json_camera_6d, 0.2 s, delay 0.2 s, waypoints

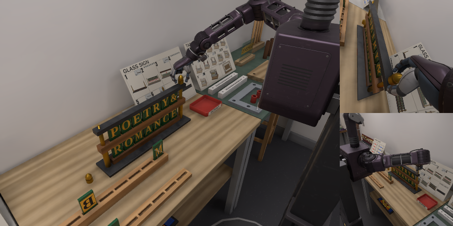R 51 -152 1082, 3 82 58, -100 4 0, 36, tips 13 15 104, 20 64 105, 6 64 105, -8 33 55, -18 33 49. Base. Camera 729, -1 -82 -58
{"arm": {"position": [0.051, -0.152, 1.082], "rotation": [0.020, 0.578, -0.816, -0.999, 0.040, 0.003], "gripper": 0.036, "thumb": [0.013, 0.015, 0.104], "index": [0.020, 0.064, 0.105], "middle": [0.006, 0.064, 0.105], "ring": [-0.008, 0.033, 0.055], "little": [-0.018, 0.033, 0.049]}, "base": [0.000, 0.000, 0.000]}

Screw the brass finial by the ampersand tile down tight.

{"arm": {"position": [0.051, -0.155, 1.079], "rotation": [0.252, 0.561, -0.788, -0.960, 0.247, -0.132], "gripper": 0.036, "thumb": [0.012, 0.015, 0.104], "index": [0.020, 0.064, 0.105], "middle": [0.006, 0.064, 0.105], "ring": [-0.008, 0.033, 0.054], "little": [-0.017, 0.033, 0.049]}, "base": [0.000, 0.000, 0.000]}
